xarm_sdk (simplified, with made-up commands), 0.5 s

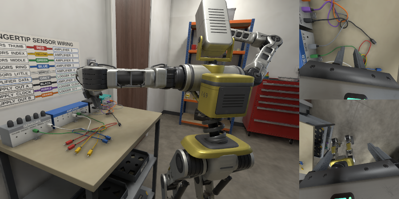R 290 -180 352, 0 0 -100, 0 -100 0, 110. L 273 547 108, 22 -25 -94, -75 -66 0, 28. Base. Camera -596 425 388, 94 -20 -27, -20 -98 4
right.set_servo_cartesian([289.9, -179.9, 352.1, -179.9, 0.0, 0.0])
right.set_gripper_position(850)
left.set_servo_cartesian([272.6, 547.0, 107.5, 180.0, -19.7, -48.4])
left.set_gripper_position(215)
base.move(0.0, 0.0, 0.0)

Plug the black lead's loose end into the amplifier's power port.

right.set_servo_cartesian([290.2, -180.0, 351.7, -179.9, 0.0, -0.1])
left.set_servo_cartesian([263.2, 504.5, 105.4, 179.9, -19.0, -90.5])
